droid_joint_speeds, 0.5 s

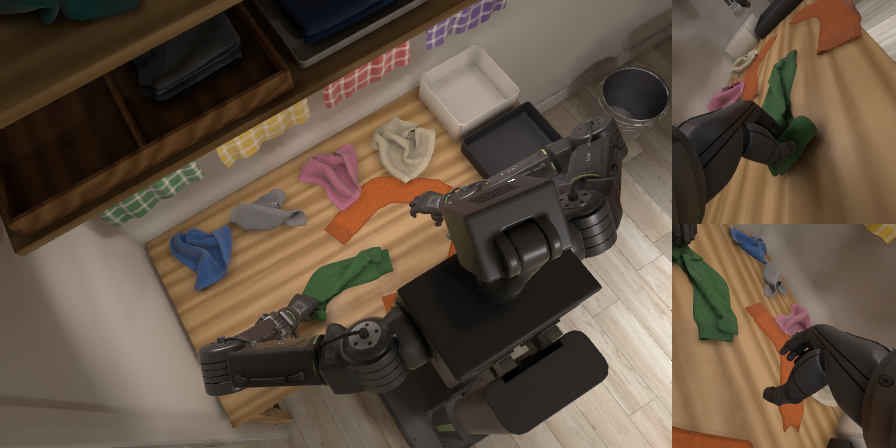R joints 44 53 -98 123 4 -51 69, 357 -116 952, 0 0 -100, 87 50 0, 50, tips 13 8 105, 18 71 105, 3 71 105, -10 71 102, -23 72 91. L joints 56 57 -128 86 34 12 16, 331 278 833, 1 -1 -100, -42 91 -1, 0, tips 16 -37 102, 13 -51 106, 3 -47 105, -11 -43 102, -24 -44 91. Torso joints 935. Base. Camera -42 253 2288, 36 -11 -93, -51 -85 -10

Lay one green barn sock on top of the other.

[0.00, 0.00, 0.00, 0.00, 0.00, 0.00, 0.00, 0.38, 0.000, 0.000, 0.000, 0.000, 0.000, 0.000, 0.000, 0.000, 0.000, 0.000, 0.000, 0.000, 0.000, 0.000, 0.000, 0.38, -0.31, -0.33, 0.20, 0.28, -0.76, 0.11, 1.00, 0.000, 0.000, 0.000, 0.000, 0.000, 0.000, 0.000, 0.000, 0.000, 0.000, 0.000, 0.000, 0.000, 0.000, 0.000, -0.001, 0.000, 0.000, 0.000]
